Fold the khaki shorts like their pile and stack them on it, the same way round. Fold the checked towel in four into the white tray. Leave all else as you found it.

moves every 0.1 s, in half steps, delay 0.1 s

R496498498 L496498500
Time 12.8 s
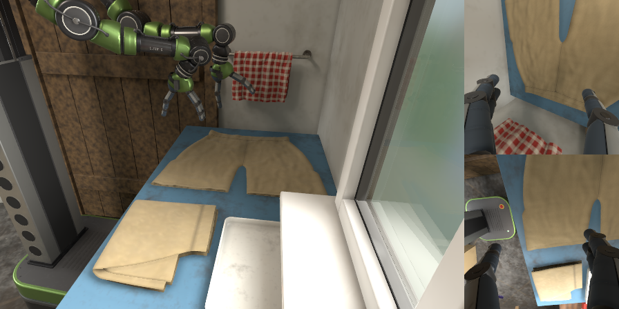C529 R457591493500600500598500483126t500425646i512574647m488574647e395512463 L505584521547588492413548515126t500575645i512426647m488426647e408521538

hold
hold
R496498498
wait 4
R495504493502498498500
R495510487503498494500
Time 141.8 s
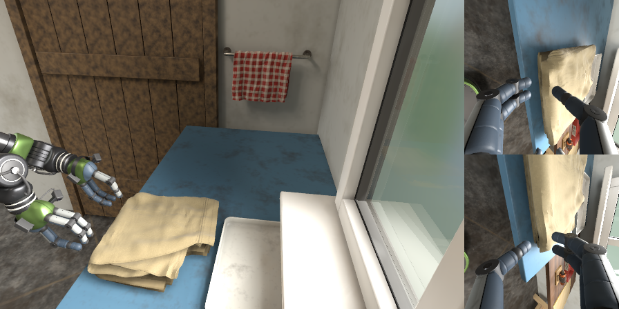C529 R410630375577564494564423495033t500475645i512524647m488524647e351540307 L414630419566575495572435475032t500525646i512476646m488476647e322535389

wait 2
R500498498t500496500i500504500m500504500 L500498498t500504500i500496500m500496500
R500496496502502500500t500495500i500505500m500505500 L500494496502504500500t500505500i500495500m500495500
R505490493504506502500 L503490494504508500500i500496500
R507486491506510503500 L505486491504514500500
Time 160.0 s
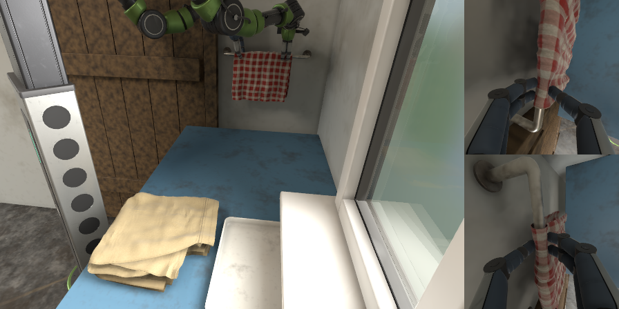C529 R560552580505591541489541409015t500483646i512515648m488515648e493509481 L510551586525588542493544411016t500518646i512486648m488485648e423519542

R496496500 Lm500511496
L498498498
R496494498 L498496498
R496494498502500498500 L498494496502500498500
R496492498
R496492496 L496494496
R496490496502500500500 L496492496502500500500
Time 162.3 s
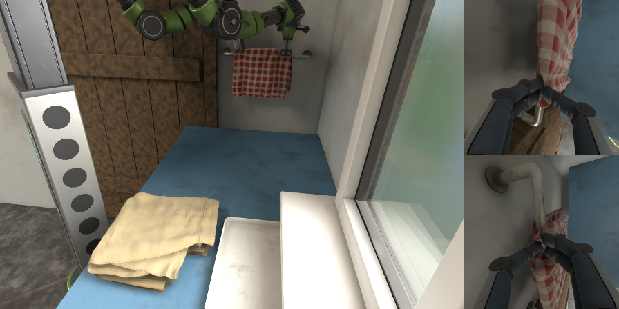C529 R560548579505589545489546412000t500493643i512508645m488508645e492512478 L510548585525585546494549413000t500509643i512493646m488492646e422521540

Rm500495499 L498494496
R496494498502502498500 L498494496502500498500
R496494496i500496498
R496494496t500504498i500495498 L496494498502500498500
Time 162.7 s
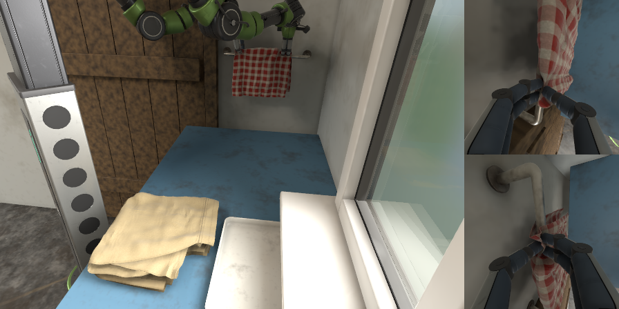C529 R560548578506589546489546412000t500493643i512508646m488507646e491513478 L510548584525585547494550413000t500509643i512493646m488493646e422521539

R496494496502500500500m500495498 L496494498
L496496498502500500500
R498496498
hold
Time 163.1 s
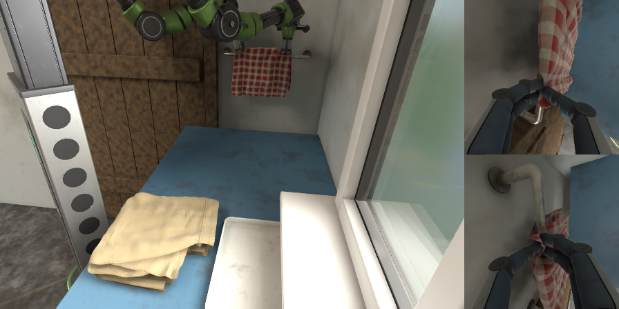C529 R560547578506588547489547413000t500493643i512507645m488507646e491513477 L510547584526584548494551414000t500509643i512493646m488493646e422521539

hold
hold
hold
hold
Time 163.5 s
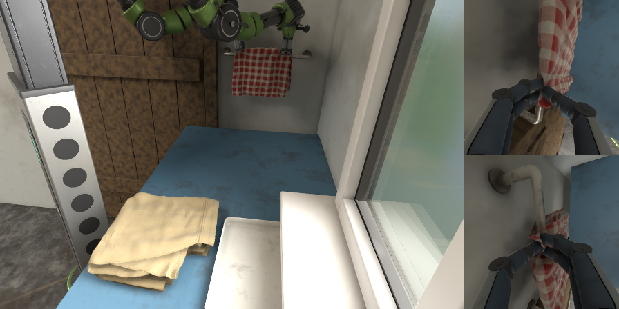C529 R560547578506588547489548413000t500493643i512507645m488507646e491513477 L510547584525584548494551414000t500509643i512493646m488493646e422521539

hold
hold
hold
hold
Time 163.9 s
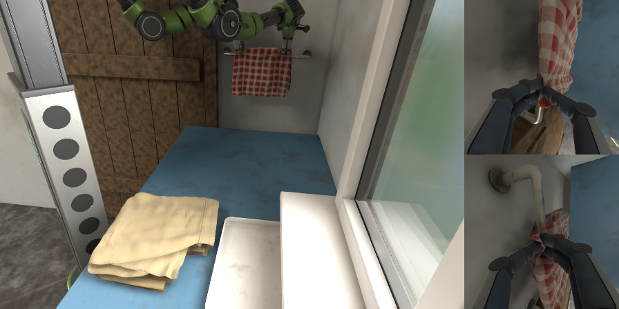C529 R560547578506588547489548413000t500493643i512507645m488507646e491513477 L510547584525584548494551414000t500509643i512493646m488493646e422521539

hold
hold
hold
R496496498 L496496498
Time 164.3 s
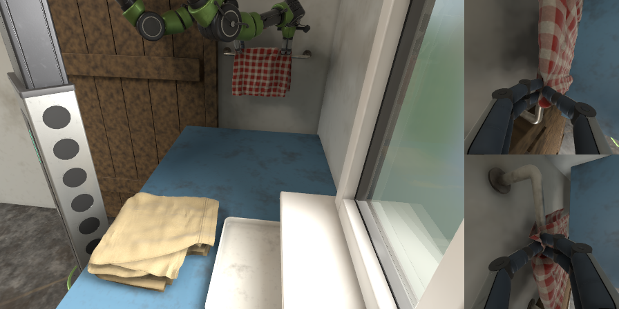C529 R560547578506588547489548413000t500493643i512507645m488507646e491513477 L510547584525584548494551414000t500509643i512493646m488493646e422521539

R496496496502500498500 L497496494502500500500
R495492489504500498500 L495492489506498499500
R494490485506500499500 L496492485508498499500
R492488479506500499500 L494488479512498497500
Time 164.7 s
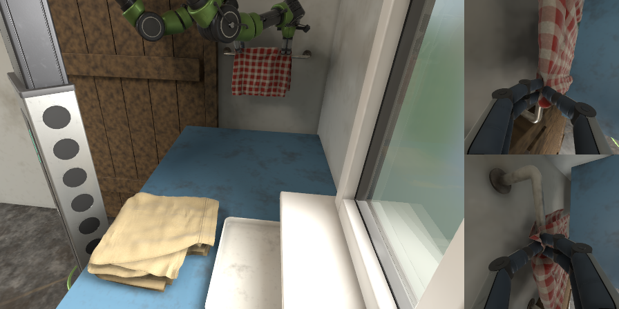C529 R560547577507587548489549413000t500493643i512507645m488507646e490514477 L509547583525583549494552415000t500509643i512493646m488493646e422521538

R491486473508500499500 L493486473514498498500
R492484467510500499500 L490484467519498496500
R490482461512500499500 L488482462521498496500
R491482455514500500500 L487484458525498497500
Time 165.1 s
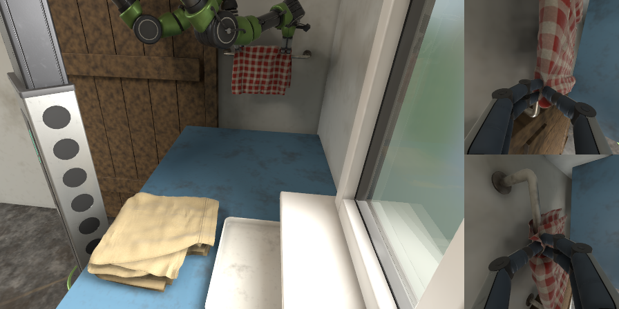C529 R559545573507585552489553416000t500493643i512507645m488506646e489517473 L509545580526578556496559419000t500509643i512493646m488493646e420523535

R488484450514500498500 L485484452525498497500
R486484448512500497500 L484486450523500497500
R484484444510502497500 L482484448519500496500t500496499
R482486444508502499500 L482486448517502496500
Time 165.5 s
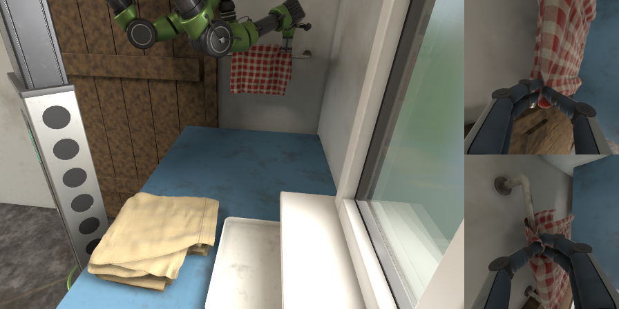C529 R558542566508581558490559420000t500493643i512507645m488506646e485523467 L507542572527570566498569428000t500509643i512493646m488493646e417527529

R480488443508502499500 L480488447517500496500
R480488443508502499500 L480490447516500498500i500505498
R478490443508502499500 L478490447516500498500
R479492441508504499500 L478492447516502498500
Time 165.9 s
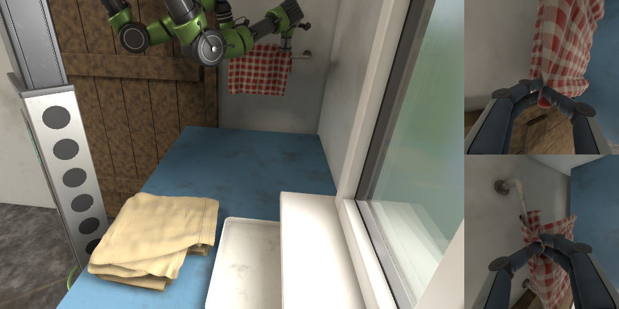C529 R555540557509578562489563423000t500493643i512507645m488506646e480528460 L504540564528563572499575434000t500509644i512493646m488493646e413530523

R479494441 L478496447514502498500
R479496439506504499500 L478498447512502497500
R477496437 L476498445510502497500
R475498435504504500500 L475500441508504499500
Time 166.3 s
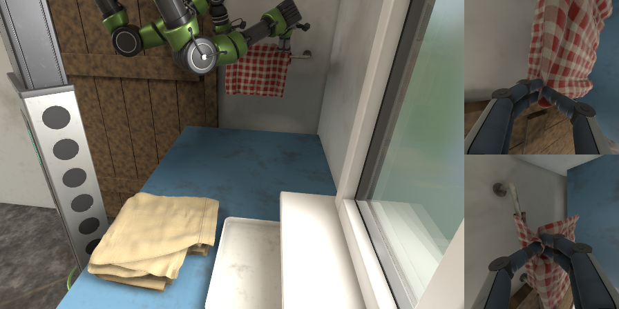C529 R552539547511576565488566425000t500493643i512507645m488506646e475532454 L501539556530557576499580440000t500509644i512493646m488493646e408532519

R474500429502504500500 L475500439506504499500
R474502427502504500500 L475500437504504498500
R474502425502504500500 L473502436504504498500
R474500431502504498500 L475502439504504498500
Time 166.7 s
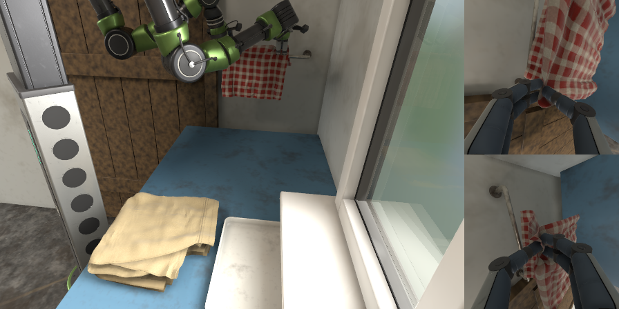C529 R549540536512574566486567427000t500493643i512507645m488506646e468535447 L498540546532554578498582443000t500509644i512493646m488493646e404534515

R473500435502506498500 L474504445506504499500
R474502445 L475504453506504499500i500506498
R477504455502506500500 L476504463504504498500
R479506471500504500500 L478506477502504500500
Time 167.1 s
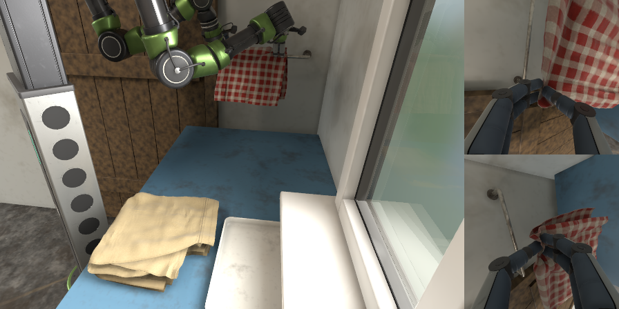C529 R545540526515574566485568428000t500493643i512507645m488506646e461538441 L495540537534551579498584446000t500509644i512493646m488493646e400535512

R482508486498504502500 L481508490498506500500m500505498
R484516498494504501500 L484516502492506503500
R483528504492506503500 L483528510488506503500t500495498
R483542506490506503500 L484540516483506504500
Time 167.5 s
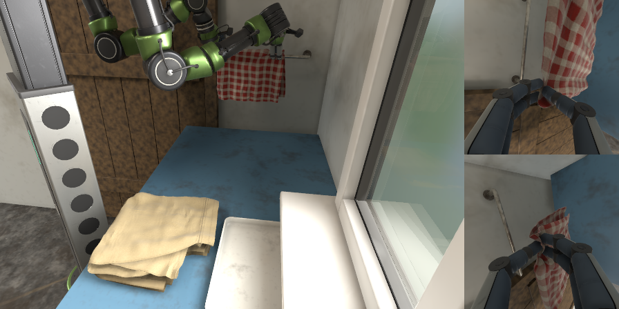C529 R543542523516575565482567428000t500493643i512507645m488507646e457539439 L492542535536553577496583445000t500509644i512494646m488494646e396536512

R481552508488506503500 L484552518483508504500
R481558508488506503500 L484558520483508506500
R483562508488506503500 L484564520483508506500
R485564508488506503500 L486564520481508506500
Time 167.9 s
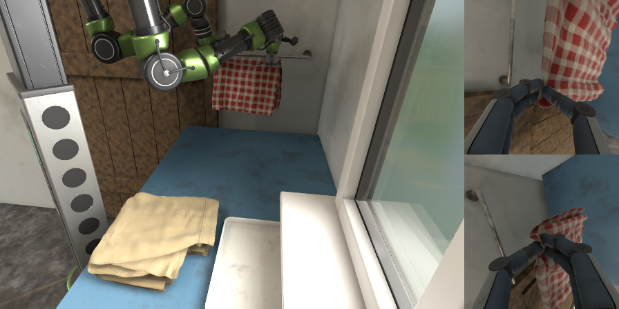C529 R540550524517579559479562424000t500493643i512507645m488507646e454539438 L490550538538561570491578438000t500509644i512493646m488494646e392537514

R485564510490506503500 L488564521481506506500
R487560509490504503500 L490560519483506506500
R489556509492504503500 L490556519485504506500
R491554509 L492554517485504506500
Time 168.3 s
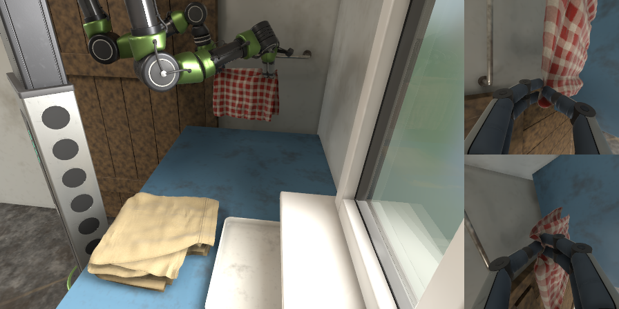C529 R538561526517583554475556421000t500493643i512507645m488507646e452539438 L489561541538568563486571431000t500509644i512493646m488494646e389538516

R491554509494502501500 L492552515485502506500
R491554509494502501500 L492552515485502508500
R491554509494502501500 L492552515487502509500
R493552509494502501500 L494552515487504509500
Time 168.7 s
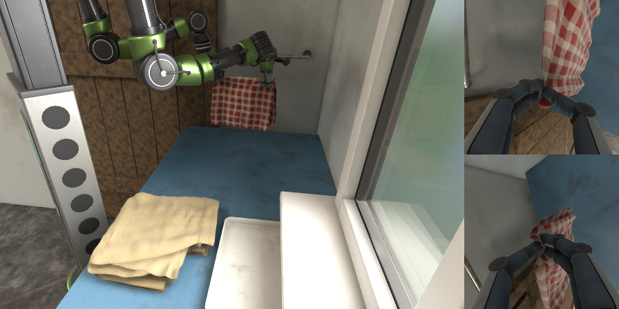C529 R537570527516585551474553420000t500493643i512507645m488507646e451540438 L488570544535575556482564426000t500509644i512493646m488494646e388538517

R495552511494502501500 L494552515487504507500
R495548511494502501500 L496548516487502507500
R495544509494502501500 L496544514487502507500
R497538508496502502500 L497538510489502507500
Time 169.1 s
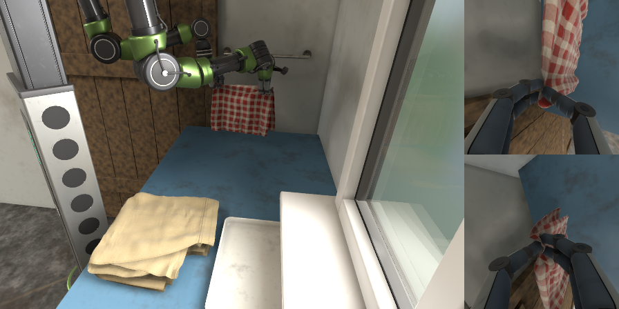C529 R537578529516586548473550418000t500493643i512507645m488507646e451539438 L487578546533580550479558422000t500509644i512493646m488494646e388538518

R497532508 L497532508491502505500
R497526506498502502500 L497526506494502503500
R497520506 L497522506494500503500
R498514504 L498514504
